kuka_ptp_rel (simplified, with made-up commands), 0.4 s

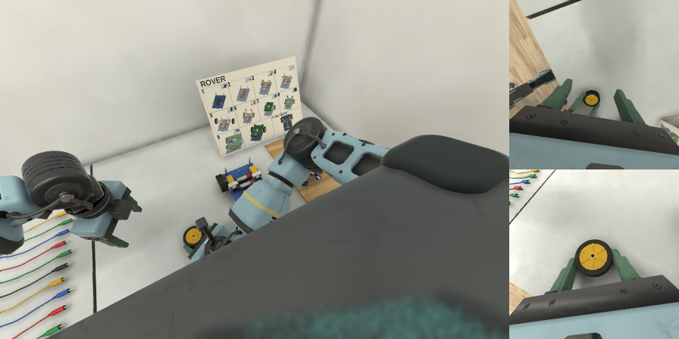R joints 87 9 -127 109 -2 -70 -70, 384 45 767, 66 38 -65, 50 -86 0, 63. L joints 102 40 -96 113 -99 82 135, 432 163 911, 1 0 -100, 88 -47 1, 78. Torso joints 463. Base. Camera 143 -34 1371, 52 -27 -81, -46 -89 0

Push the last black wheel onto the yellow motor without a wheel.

R: PTP_REL {A1 5.69, A2 1.76, A3 3.59, A4 8.56, A5 5.95, A6 -3.88, A7 -2.94}
R: GRIP(53.4)
